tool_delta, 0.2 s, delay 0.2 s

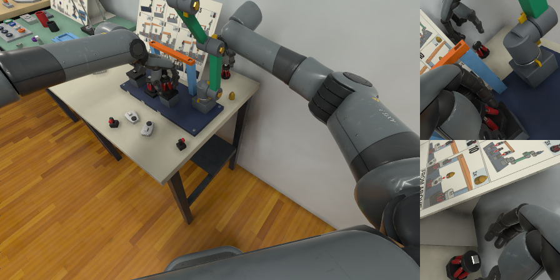R 74 430 714, 8 99 10, -28 -7 96, 56, tips 16 10 124, 27 83 125, 6 83 125, -13 40 67. L -148 434 539, 2 100 -1, -72 1 -69, 32, tips 16 -21 123, 25 -68 124, 6 -71 125, -14 -43 56. Base. Head -11 54. Camera 523, 0 81 58, 100 0 0

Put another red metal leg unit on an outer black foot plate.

R500500500500500500501t500500500i500500500m500500500r500500500 L500500505500500500485t505462486i499517494m500521491r500500500
